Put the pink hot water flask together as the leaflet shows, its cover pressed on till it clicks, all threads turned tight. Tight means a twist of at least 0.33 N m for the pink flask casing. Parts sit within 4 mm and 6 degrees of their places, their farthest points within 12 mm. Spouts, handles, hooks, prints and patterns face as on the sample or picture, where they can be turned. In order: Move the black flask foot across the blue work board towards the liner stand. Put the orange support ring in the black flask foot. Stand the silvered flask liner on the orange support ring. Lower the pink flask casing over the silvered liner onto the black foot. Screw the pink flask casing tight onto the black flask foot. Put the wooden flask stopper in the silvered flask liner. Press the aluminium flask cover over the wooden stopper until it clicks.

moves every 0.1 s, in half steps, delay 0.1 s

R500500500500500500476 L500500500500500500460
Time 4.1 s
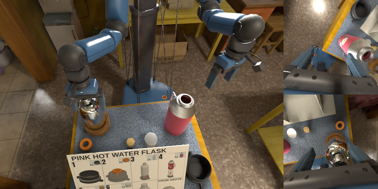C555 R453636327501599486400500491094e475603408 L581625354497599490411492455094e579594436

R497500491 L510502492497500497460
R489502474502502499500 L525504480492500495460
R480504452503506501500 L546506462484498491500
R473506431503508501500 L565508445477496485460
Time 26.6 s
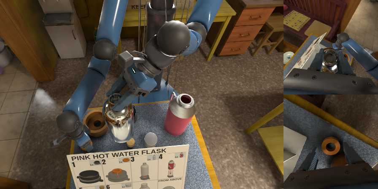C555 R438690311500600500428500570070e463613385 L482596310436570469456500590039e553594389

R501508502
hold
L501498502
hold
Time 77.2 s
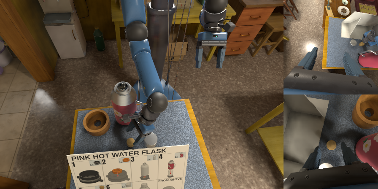C555 R494673314460589478453500588059e496602401 L570615365501577436400499498075e593614463

hold
hold
hold
R501500502
hold
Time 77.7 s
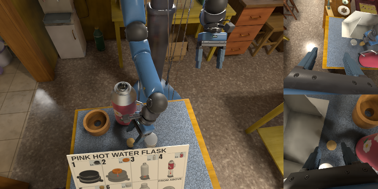C555 R494673314460589479453500588059e496602401 L570615365501577436400500498075e593614464

R501502502
hold
hold
hold
R495518497
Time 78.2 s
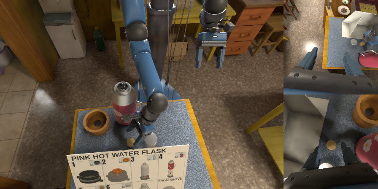C555 R494674314460589479453500588059e496602401 L570615365501577436400500498075e593614464

R489536493498502501500
R488544495
R489544493500500500500
R489540493
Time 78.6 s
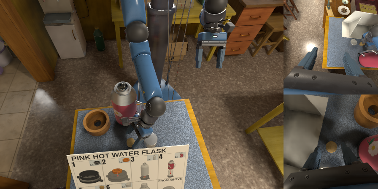C555 R492680313460589478453500588059e497600398 L570615365501577436400500498075e593614464

R490530495500500500460
R496518498500500500460
R498506501500500500460
R500500500
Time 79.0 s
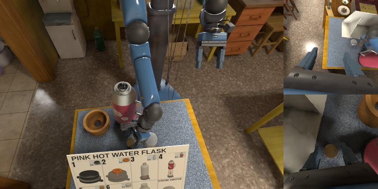C555 R490687312460589479453500588059e497595392 L570615365501577436400500498075e593614464

R500500500500500500460
R500500500500500500463
hold
hold
hold
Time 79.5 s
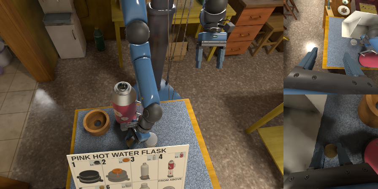C555 R490688312460589479453500588036e498595391 L570615365501577436400500498075e593614464

hold
hold
hold
R499500498
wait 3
R500478500
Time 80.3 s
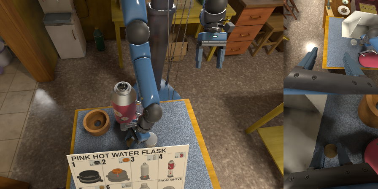C555 R490688312460589479453500588036e498595391 L570615365501577436400500498075e593614464

R501452502500496500500
R510430502498488501500
R518412503498480501500
R522400505498474504500
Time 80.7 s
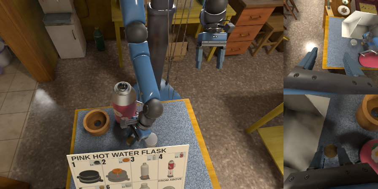C555 R491678312460589477450500586036e496601399 L570615365501577436400500498075e593614464

R523396509498468504500
R517396517498466501500
R507398526500466500500
R497398537501464502500
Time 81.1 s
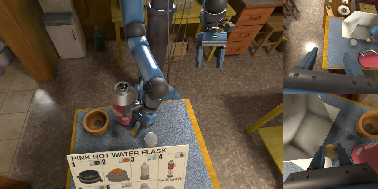C555 R496656314466588467431501573036e494607410 L570615365501577436400500498075e593614464

R492400543501464502500
R488404547502466499500
R483408551502466499500
R479416558503466500500
